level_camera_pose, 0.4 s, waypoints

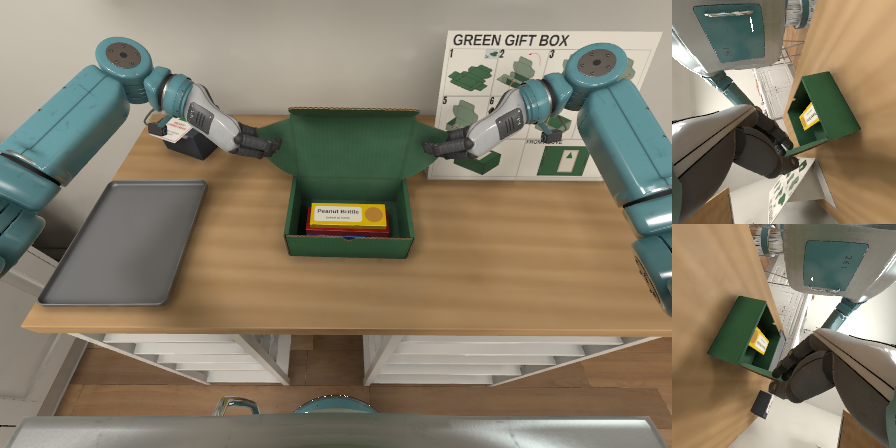R 178 344 421, -65 58 50, -61 0 -80, 9, tips 16 33 125, 21 53 126, 4 60 126. L -123 345 431, 68 57 46, -56 0 83, 12, tips 16 -34 125, 21 -61 125, 4 -61 125. Base. Head 0 54. Camera 511, 0 81 58, 100 0 0
R545586355435558550439500420009t500500500i500500500m500500500 L469586358568557546444500583012t500500500i500500500m500500500 B500500500 E500500

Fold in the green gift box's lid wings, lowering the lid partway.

R544586355435558550439500421000t504535483i498478487m501485493 L469586358568557546444500583011t500502500i500507500m501500500
